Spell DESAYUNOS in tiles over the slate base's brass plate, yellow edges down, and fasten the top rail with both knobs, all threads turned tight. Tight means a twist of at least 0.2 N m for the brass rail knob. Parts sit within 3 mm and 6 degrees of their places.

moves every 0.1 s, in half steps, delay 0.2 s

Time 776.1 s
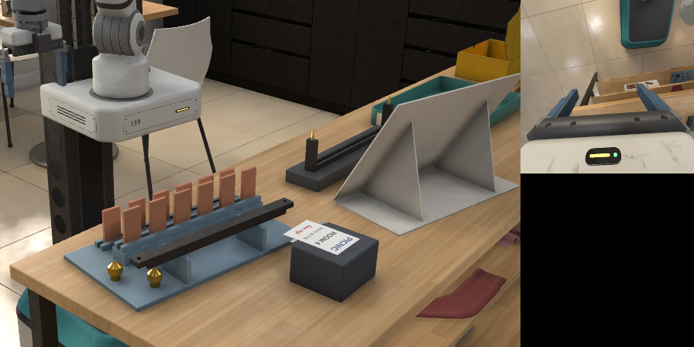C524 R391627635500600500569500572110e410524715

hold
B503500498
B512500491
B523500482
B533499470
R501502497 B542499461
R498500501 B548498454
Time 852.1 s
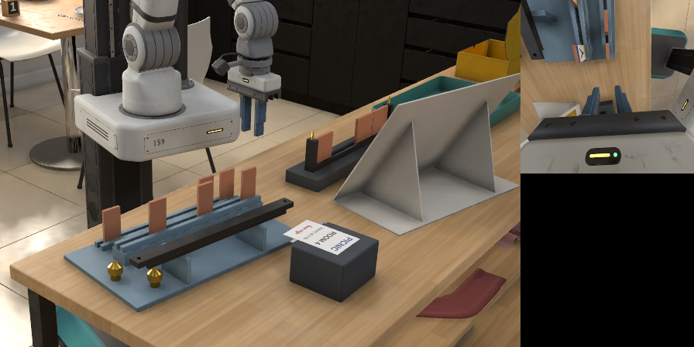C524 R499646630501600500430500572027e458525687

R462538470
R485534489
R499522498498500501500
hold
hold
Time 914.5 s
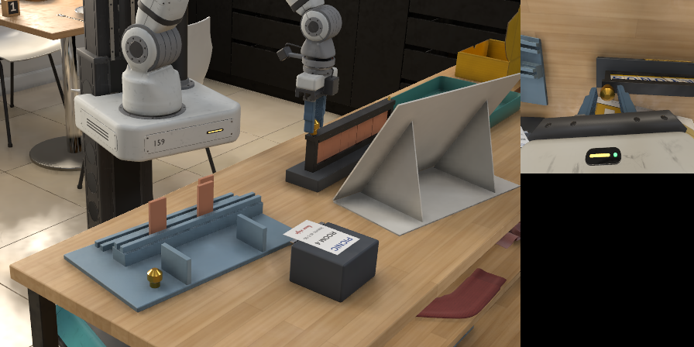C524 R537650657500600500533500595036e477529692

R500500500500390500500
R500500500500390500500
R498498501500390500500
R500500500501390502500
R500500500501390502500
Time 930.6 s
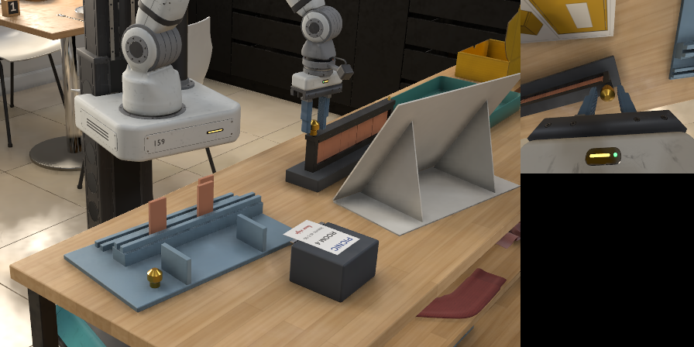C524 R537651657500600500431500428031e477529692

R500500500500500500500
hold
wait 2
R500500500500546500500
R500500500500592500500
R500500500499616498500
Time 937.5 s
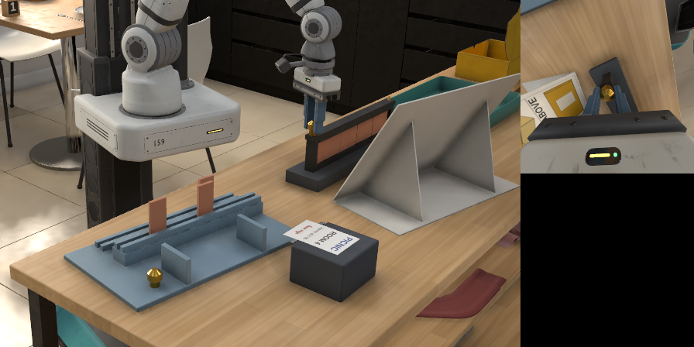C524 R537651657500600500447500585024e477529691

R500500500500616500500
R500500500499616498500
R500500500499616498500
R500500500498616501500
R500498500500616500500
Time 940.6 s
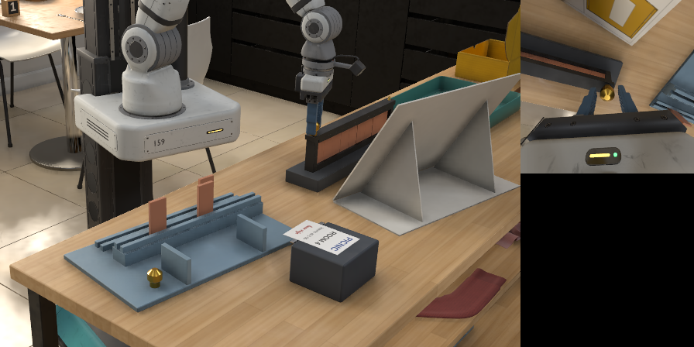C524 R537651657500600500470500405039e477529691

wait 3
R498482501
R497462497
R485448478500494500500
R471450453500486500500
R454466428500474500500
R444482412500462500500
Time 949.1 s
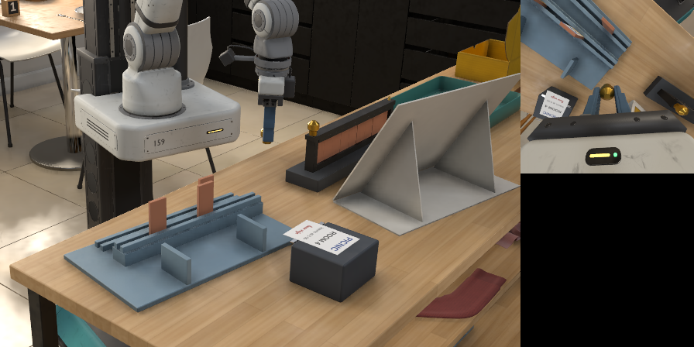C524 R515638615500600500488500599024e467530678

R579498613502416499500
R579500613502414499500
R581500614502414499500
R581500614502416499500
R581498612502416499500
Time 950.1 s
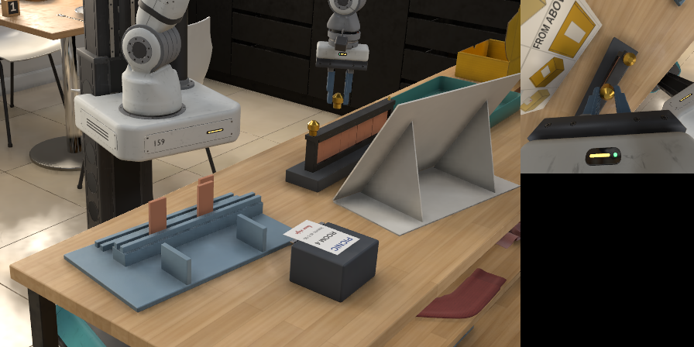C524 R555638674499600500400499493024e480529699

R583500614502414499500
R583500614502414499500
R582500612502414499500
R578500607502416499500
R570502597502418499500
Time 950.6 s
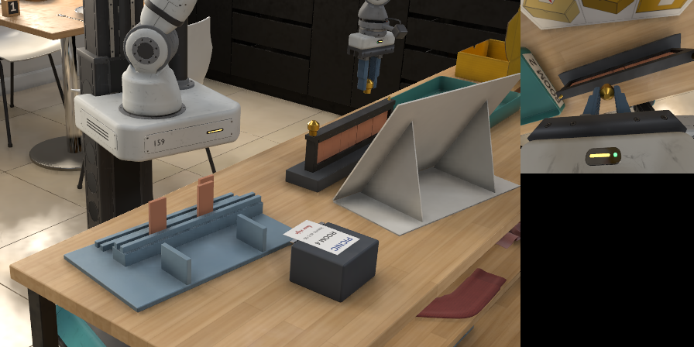C524 R575638703499600500433499426024e493535709

R560504582502430499500
R550508566502444499500
R535512546500468500500
R522516530
R512510515
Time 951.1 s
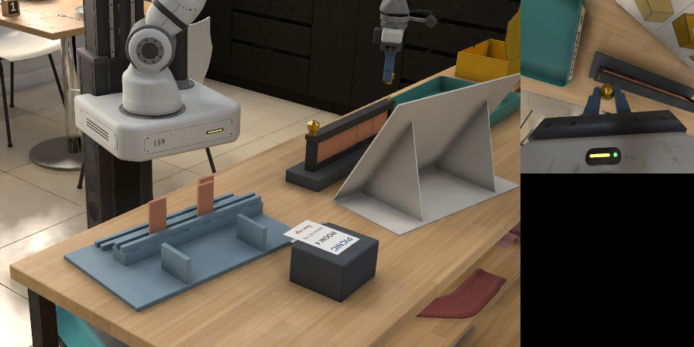C524 R588640723499600500482500402024e504542717

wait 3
R500500500
hold
hold
R498510501
R498520501
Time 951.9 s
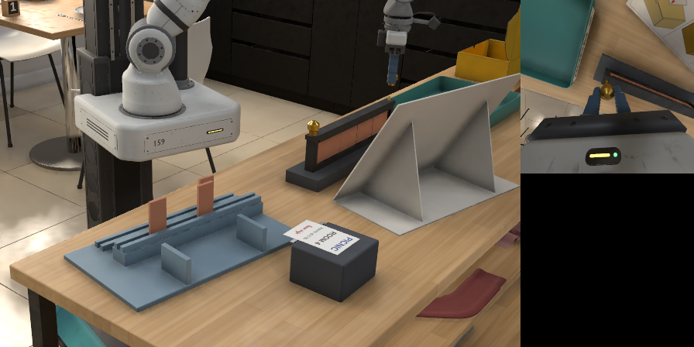C524 R590641725500600500482500402024e505544718

R498528501
R498528501
R497522499
R498514501
R498510501
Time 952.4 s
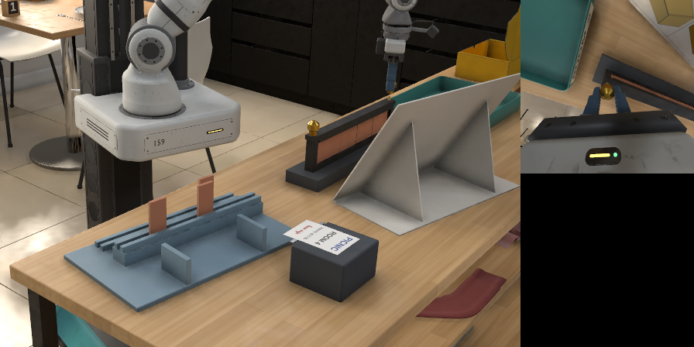C524 R590648725500600500482500402024e507545718

R500512500
R500512500
R500510500
hold
hold
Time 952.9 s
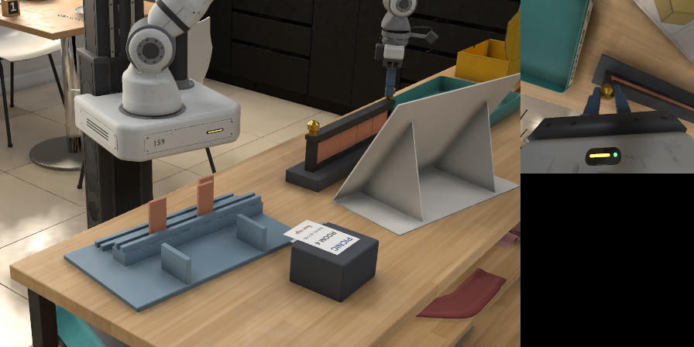C524 R589650725500600500482500402024e508546718

hold
R500504500499546498500
R500506500499592498500
R503506501499616498500
R503506501500618500500
R503506501500618500500
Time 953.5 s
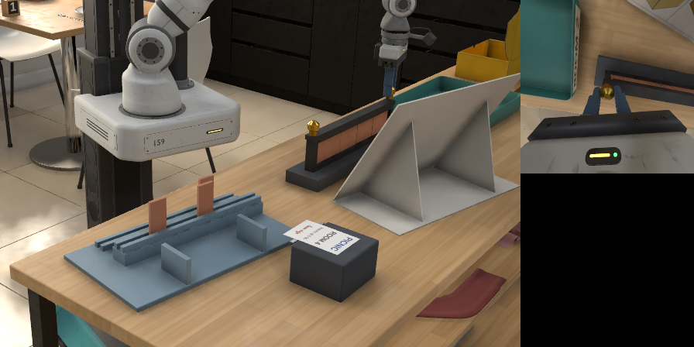C524 R589650725500600500445500416024e508546718

R502506499500618500500
R502506499499618498500
R504506499499618498500
R504506499499618498500
R503506497499618498500
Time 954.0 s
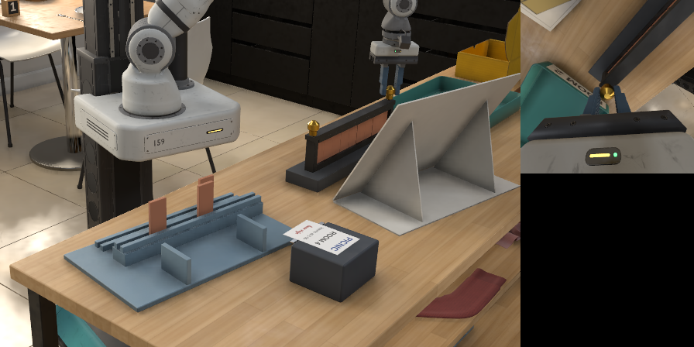C524 R590650725500600500400500494024e508546718

R503506497499618498500
R503506497499618498500
R501506497499620498500
R501506497499620498500
R500506496499618498500
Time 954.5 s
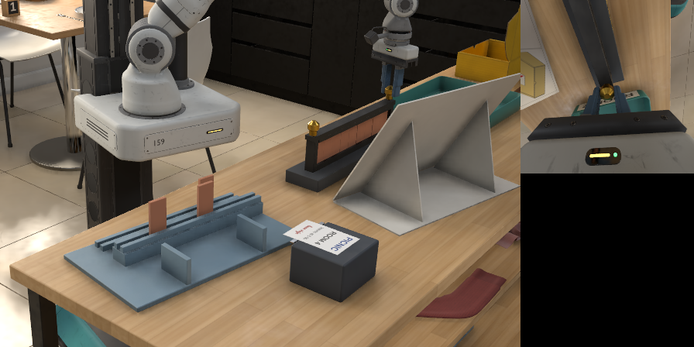C524 R590650725500600500453500588024e509547718

R500506496497618499500
R500506496498618501500
R499506496500618500500
R499506496499618498500
R499506496497618499500
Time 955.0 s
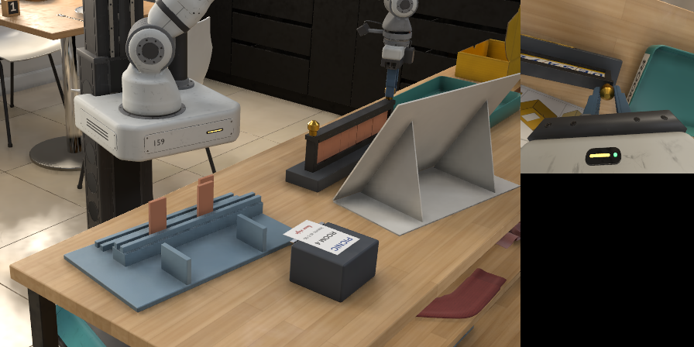C524 R590650725500600500552500586024e509547718

R499506498500618500500
R497506499500618500500
R497506499500620500500
R497506499499620498500
R497506499499618498500
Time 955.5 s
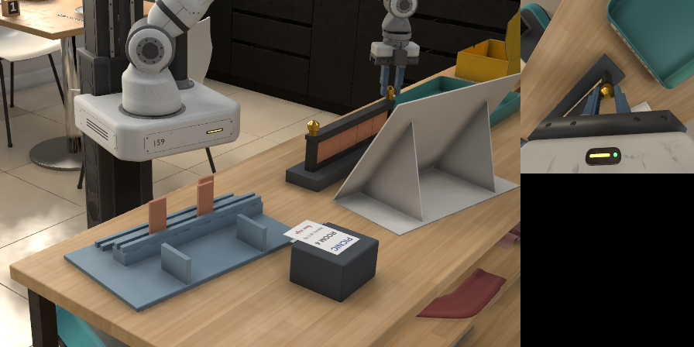C524 R590651724500600500600500500024e508546718

R498506501500618500500
R498506501500618500500
R498506501497612499500
R500506500498572501500
R500506500500530500512
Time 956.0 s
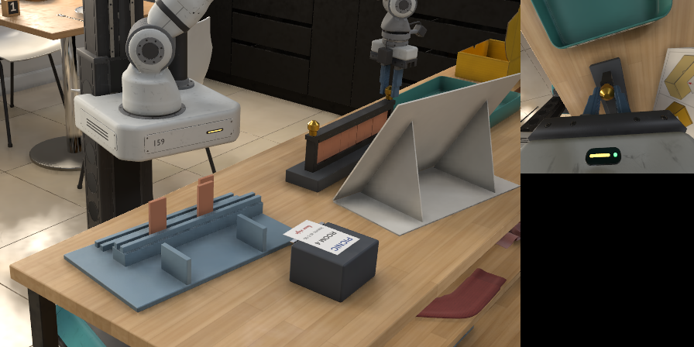C524 R589651725500600500559500419024e508546718

hold
hold
hold
hold
hold
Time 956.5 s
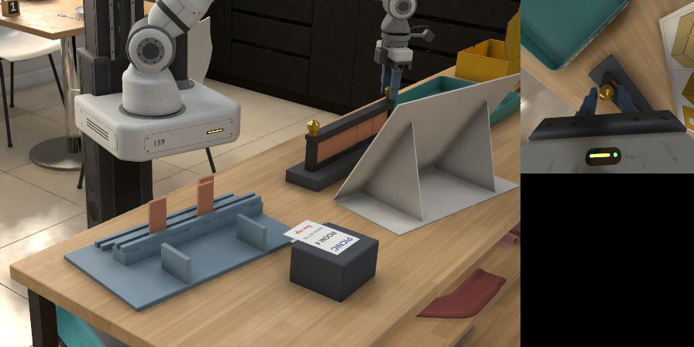C524 R589651725500600500530500405036e508546718

R503496501500454500500
R503494501500408500500
R503494501500384500500
R500498500500382500500
R500498500500382500500
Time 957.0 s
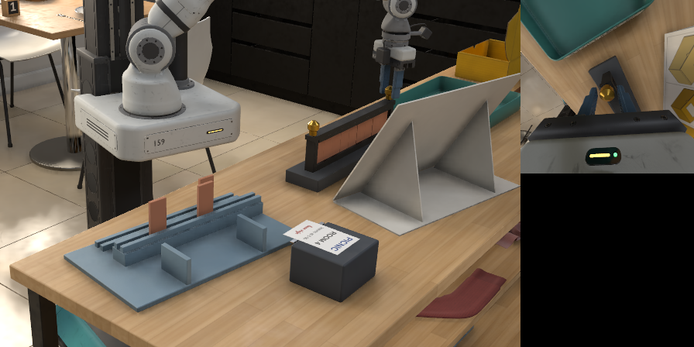C524 R590651725500600500566500425036e508546718

R500500500501382502500
R500500500501382502500
R500500500500382500500
R500500500500384500500
R500500500500384500500
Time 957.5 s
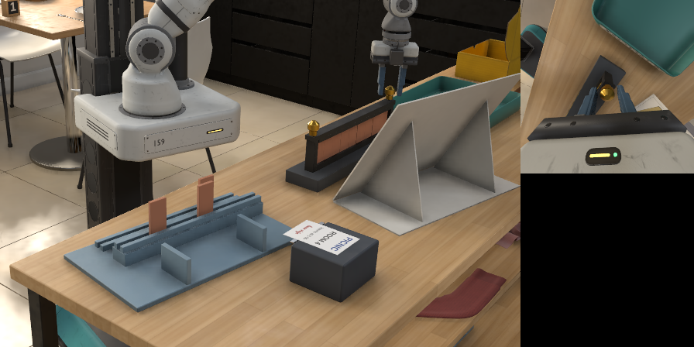C524 R590651725500600500600500509036e508546718

R500500500499382503500
R500500500501382502500
R500500500500382500500
R500500500500382500500
R500498500500382500500
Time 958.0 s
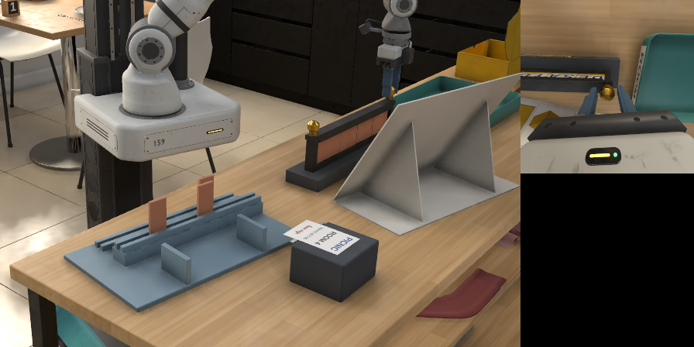C524 R590651725500600500533500594036e508546718

R500498500501382502500
R500500500501384502500
R500500500500384500500
R500500500500382500500
R498500501500382500500
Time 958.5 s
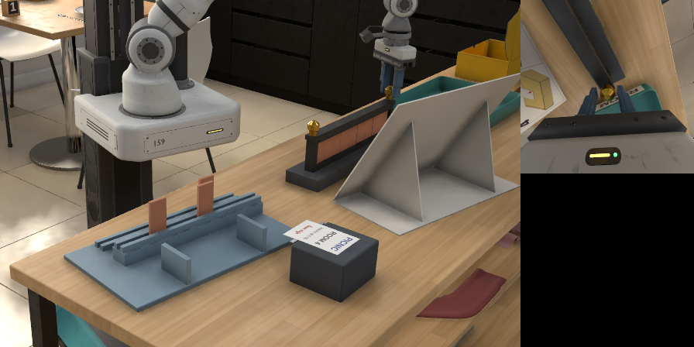C524 R590651725500600500436500577036e508546718

R500500500500382500500
R500500500500382500500
R500498500500382500500
R500500500500382500500
R500500500500382500500
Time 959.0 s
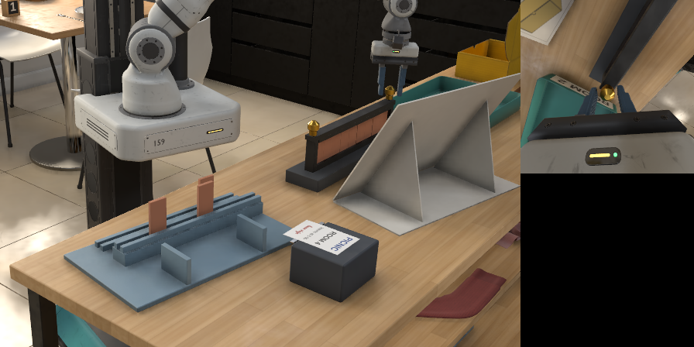C524 R590651725500600500401500483036e508546718

R500500500500382500500
R500500500500384500500
R500500500500390500464
R500500500498428501500
hold
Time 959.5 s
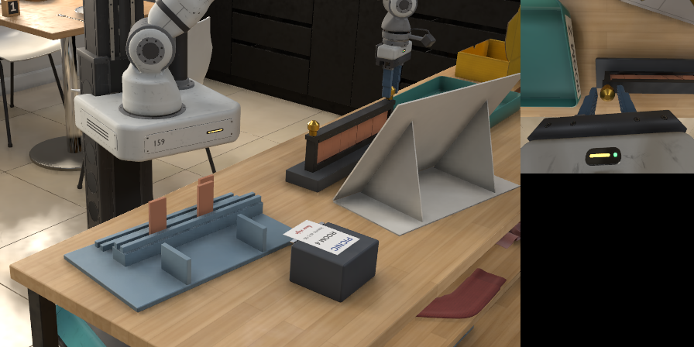C524 R590651725500600500464500407036e508546718

R500500500500496500500
hold
hold
hold
hold
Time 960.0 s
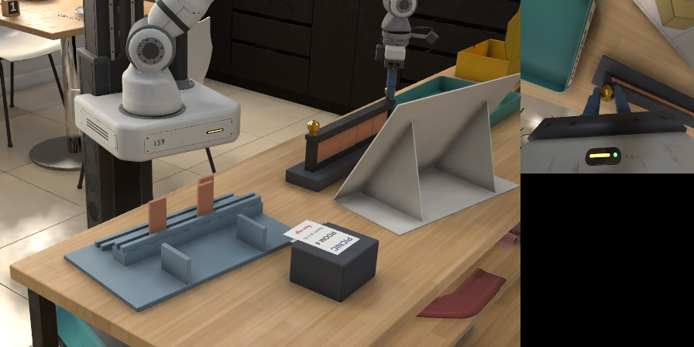C524 R590651725500600500486500401024e508546718

R498498501500546500500
R498498501500592500500
R498498501500616500500
R498498501500618500500
R500498500499618498500
R500498500499618498500
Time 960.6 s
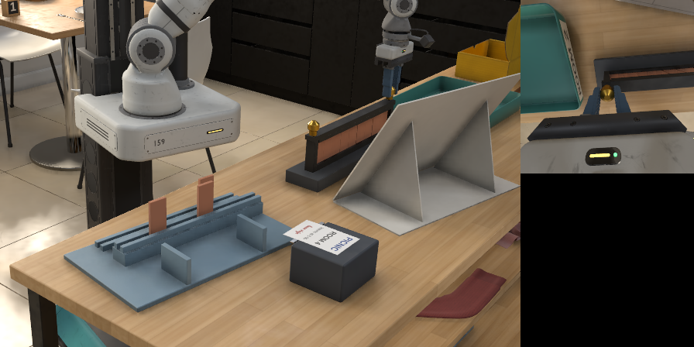C524 R590651725500600500424500435024e508546718

R500498500499618498500
R500498500499618498500
R500498500499618498500
R500498500499618498500
R500498500499618498500
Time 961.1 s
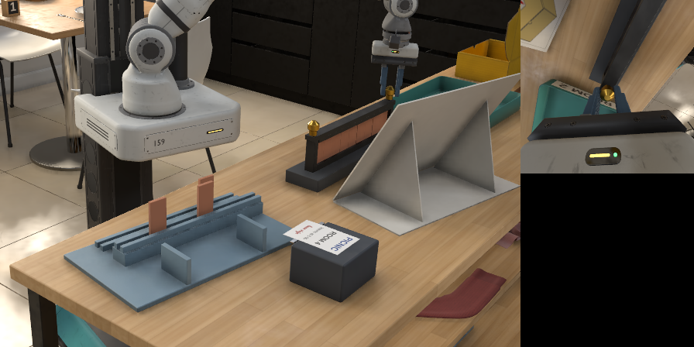C524 R590651725499600500406499533024e508547718

R500498500499618496500
R500498500499616496500
R500498500499616498500
R500498500499618498500
R500498500497618499500
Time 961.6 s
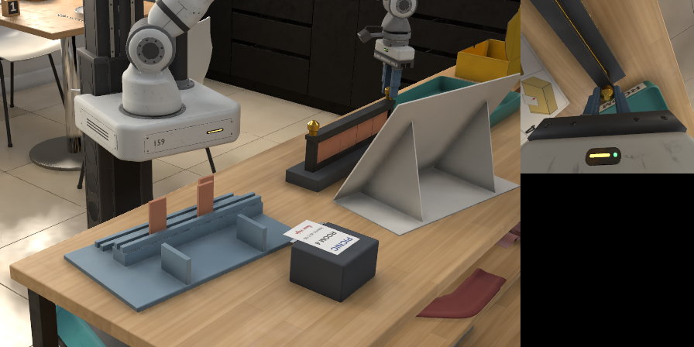C524 R590651725500600500480500598024e508546718

R502498499498618501500
R502498499500618500500
R502498499499618498500
R502498499497618499500
R502498499499618498500
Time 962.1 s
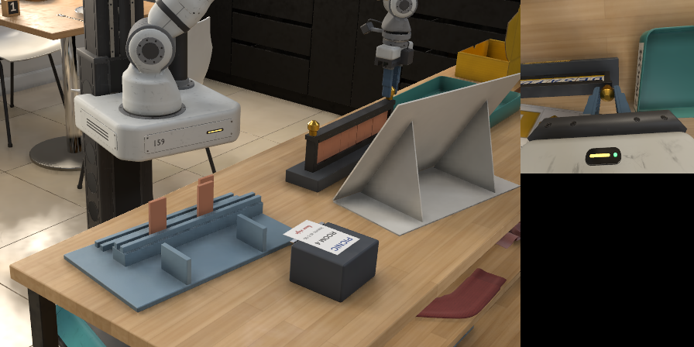C524 R590651725500600500575500566024e508546718

R499498498499618498500
R499498498499618498500
R499498498499618498500
R499498498499618498500
R499498498499618498500
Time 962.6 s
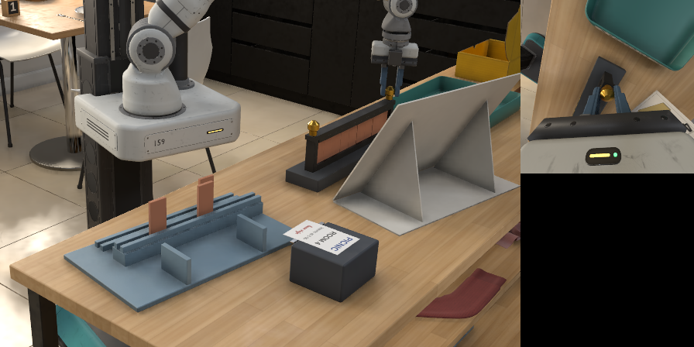C524 R590651725500600500595500469024e508546718

R499498498497618499500
R499498498497610499500
R499498498497572499500
R499498498499528498512
hold
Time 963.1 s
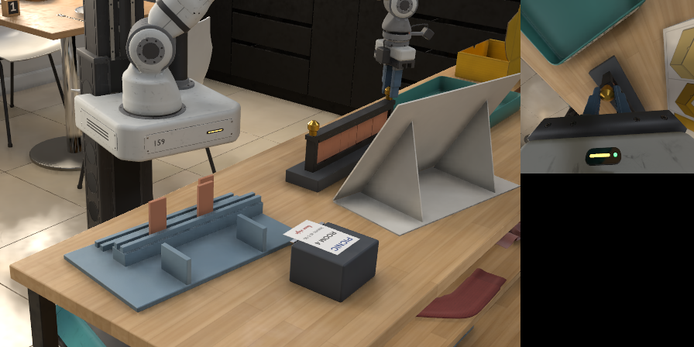C524 R590651725500600501532501405024e508547718

hold
R499500503498500501500
hold
R500500500
hold
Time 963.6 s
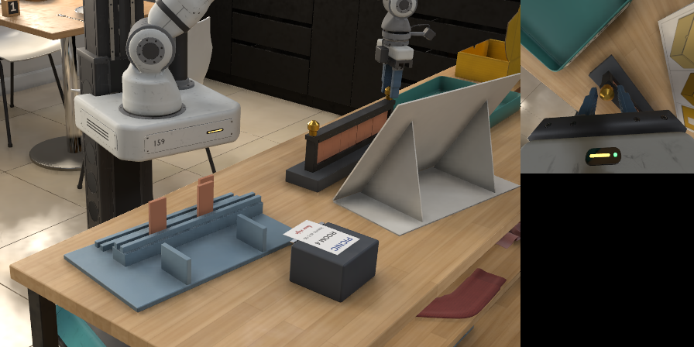C524 R590651725500600500530500405036e508546718

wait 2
R500500500500454500500
R500500500500408500500
R500500500500384500500
R498500501501382502500
R498500501501382502500
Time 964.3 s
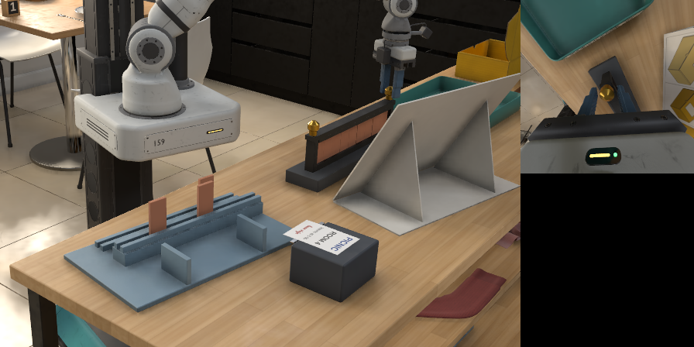C524 R590651725500600500566500425036e508546718

R500500500501382502500
R500500500500382500500
R500500500500382500500
R500498500501382502500
R500498500501382502500
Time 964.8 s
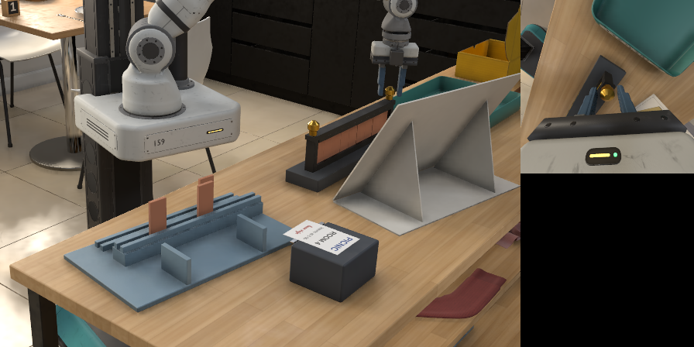C524 R590651725500600500598500519036e508546718

R500500500501382502500
R500500500500382500500
R500500500500382500500
R500500500500384500500
R500500500501384502500
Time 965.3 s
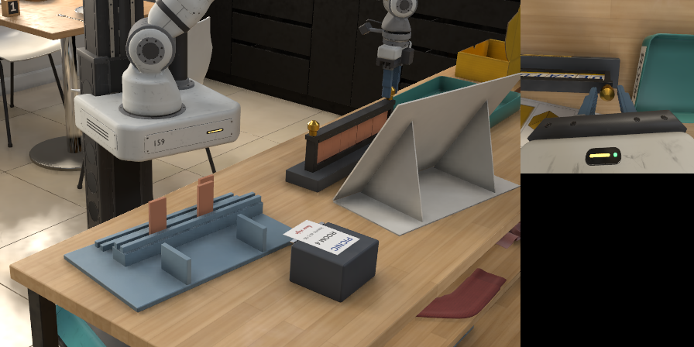C524 R590651725500600500542500591036e508546718

R500500500501382502500
R500500500500382500500
R500498500500382500500
R500498500500382500500
R500500500500382500500
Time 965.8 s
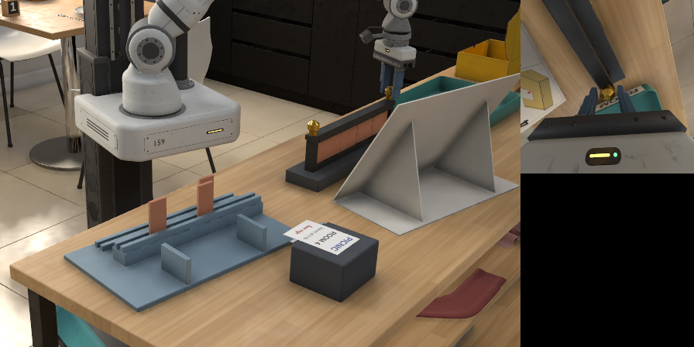C524 R590651725500600500435500576036e508546718

R500500500500382500500
R498500501500382500500
R500500500498382501500
R500500500498382501500
R500500500501382502500
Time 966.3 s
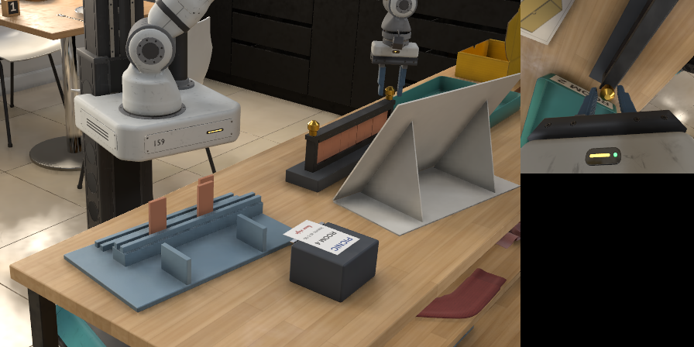C524 R590651725500600500402500482036e508546718

R500500500501382502500
R499500498501384502500
R500498500500390500464
R500498500500428500500
hold
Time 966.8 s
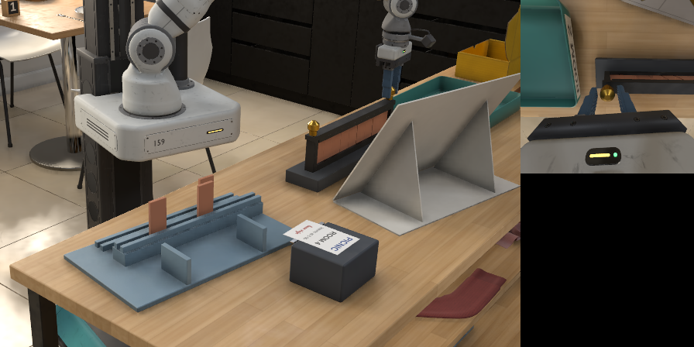C524 R590651725500600500456500410036e508547718

R500500500500496500500
hold
hold
hold
hold
